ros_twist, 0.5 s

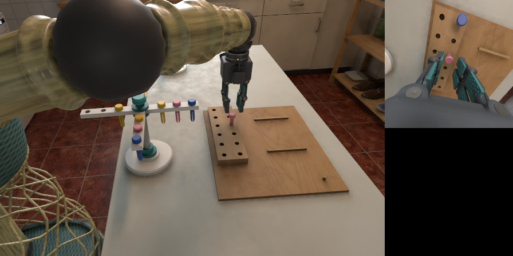R 807 87 115, 0 0 -100, 100 -4 0, 30. Base. Camera 624 -602 573, 6 78 -62, 99 -10 -2

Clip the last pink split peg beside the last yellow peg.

twist: {linear: {x: 0.003, y: 0.002, z: -0.016}, angular: {x: 0.00, y: 0.00, z: 0.00}}
gripper: {position: 0.030}
cmd_vel: {linear: {x: 0.000, y: 0.000}, angular: {z: 0.000}}
